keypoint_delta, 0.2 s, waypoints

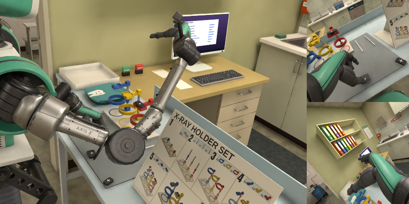R 61 260 1087, -65 16 75, 69 -28 66, 96, tips 15 -12 123, 21 106 124, 4 106 125, -13 107 122, -28 104 102. L -181 699 1040, 15 95 -26, -89 2 -46, 28, tips 15 -17 125, 15 -77 126, 7 -43 74, -10 -40 66, -21 -39 59. Base. Camera 1614, 3 45 89, 100 -8 0

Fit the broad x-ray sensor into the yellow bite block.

R500500500 L486526502509495491502495486t500500500i500500500m500500500r500500500l500500500 B500500500
